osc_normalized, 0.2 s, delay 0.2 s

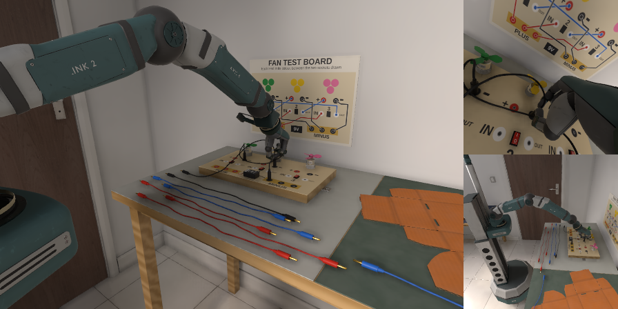R 771 -269 51, 9 11 -99, 84 -55 1, 0, tips 17 37 106, 19 54 108, 7 44 63. Base. Camera -124 -415 364, 90 30 -31, 31 -95 -3

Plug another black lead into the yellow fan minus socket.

[0.001, 0.000, 0.039, -0.006, -0.015, -0.003, 1.00, -0.013, -0.149, 0.088, -0.031, 0.163, 0.088, 0.000, -0.003, 0.034, 0.000, 0.000, 0.000]
